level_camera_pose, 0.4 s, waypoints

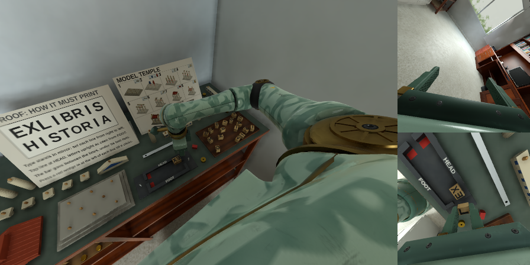R -75 503 305, 1 100 0, -21 1 98, 25. L -239 754 -382, 29 25 -92, -66 -65 -38, 110. Base. Head -38 51. Camera 1381, 0 78 63, 100 0 0
R481626326501600500479501598025 L440689155529525408434435462110 B500500500 E500500

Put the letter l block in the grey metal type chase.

R468629317501600500449500586016
